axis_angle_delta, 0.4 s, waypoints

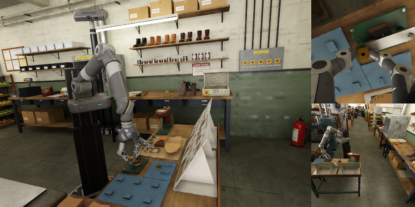R 625 133 893, 0 0 -100, -31 95 0, 23, tips 0 -24 176, 30 125 157, 0 22 179, -30 125 157. Base. Camera 1471 -145 1367, -86 46 -21, 49 87 -7

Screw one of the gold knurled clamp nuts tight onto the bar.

position: 0.0 0.0 -0.1; rotation: 0.00 0.00 -1.00 53.4; gripper: 0.8; thumb: 0.0 0.7 -0.2; index: 0.0 0.0 0.0; middle: 0.0 -1.2 -0.4; ring: 0.0 0.0 0.0
base: 0.0 0.0 0.0
